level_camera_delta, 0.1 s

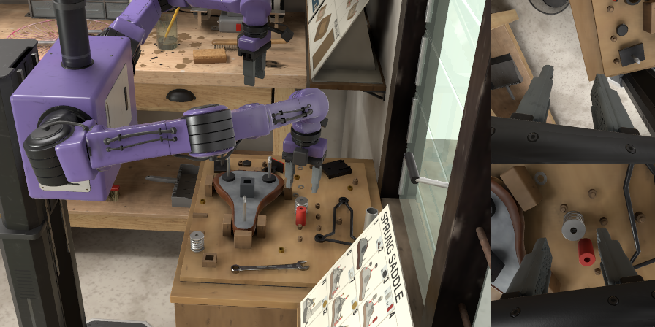R 144 894 1340, 0 100 0, 94 0 -33, 52. L 28 756 1650, 0 100 0, -49 0 -87, 44. Base. Camera 1793, 0 53 85, 100 -1 0

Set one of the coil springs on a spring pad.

R500513500500499500492 L500500500 B500500500
